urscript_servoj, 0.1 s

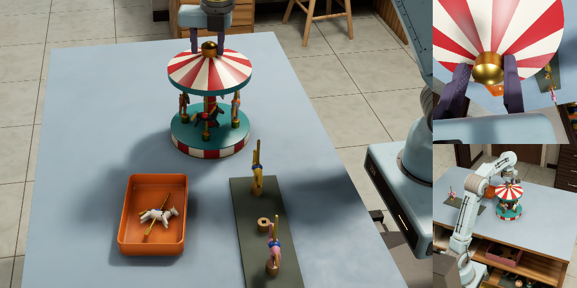R joints 15 23 8 77 -32 96 -111, 572 -89 1047, 0 1 -100, -96 27 1, 42. Torso joints 389. Camera 749 939 1622, -13 -77 -62, -99 17 0
servoj([0.2625, 0.4083, 0.1358, 1.3413, -0.5590, 1.6795, -1.9359])
rq_move(105)
set_torso([0.389])

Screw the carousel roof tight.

servoj([0.2683, 0.4076, 0.1434, 1.3429, -0.5596, 1.6726, -1.9725])
rq_move(168)
